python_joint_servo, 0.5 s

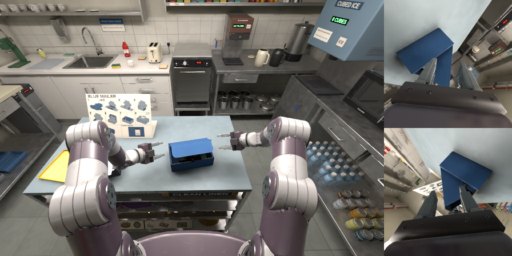R joints 18 52 9 86 -101 -60 -19, 585 -159 1032, 39 77 -51, -67 -14 -72, 55. L joints 19 34 35 95 -70 -55 -41, 549 171 1012, 65 -59 -47, 65 12 75, 55. Torso joints 785. Base. Head 0 43. Camera 27 1 1666, 72 0 -69, 0 -100 0
right.servo_j([0.313, 0.902, 0.155, 1.501, -1.769, -1.047, -0.324])
right.gripper.move(0.055)
left.servo_j([0.325, 0.586, 0.605, 1.660, -1.224, -0.963, -0.710])
left.gripper.move(0.055)
torso.move(0.785)
base.move(0.000, 0.000, 0.000)
head.move(0.000, 0.758)

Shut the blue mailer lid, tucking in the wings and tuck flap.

right.servo_j([0.284, 1.027, 0.122, 1.356, -1.775, -1.059, -0.265])
left.servo_j([0.320, 0.595, 0.581, 1.651, -1.242, -0.934, -0.642])
